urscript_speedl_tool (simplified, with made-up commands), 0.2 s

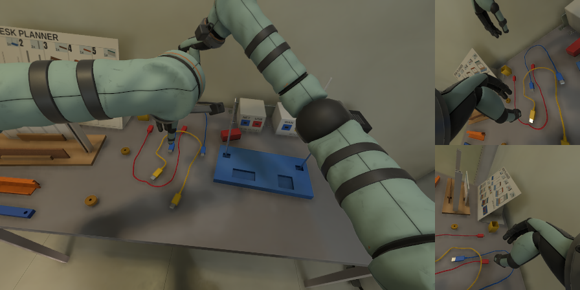R -67 243 476, -16 98 -16, -72 0 69, 34, tips 12 16 104, 18 62 106, 3 63 105. L -95 303 308, -7 100 -3, 46 1 -89, 34, tips 13 -16 104, 18 -63 105, 3 -62 105. Base. Camera 1248, 6 73 68, 100 -8 0

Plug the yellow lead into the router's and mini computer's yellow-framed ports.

right: speedl(in_tool([-0.004, -0.002, 0.000, 0.00, 0.00, 0.00]), a=5)
right: rq_move(148)
right: set_thumb([0.000, 0.000, 0.000])
right: set_index([0.000, 0.000, 0.000])
right: set_middle([0.000, 0.000, 0.000])
left: speedl(in_tool([0.004, 0.000, 0.000, 0.00, 0.00, 0.00]), a=5)
left: rq_move(148)
left: set_thumb([0.000, 0.000, 0.000])
left: set_index([0.000, 0.000, 0.000])
left: set_middle([0.000, 0.000, 0.000])
set_base([-0.177, -0.192, 0.36])
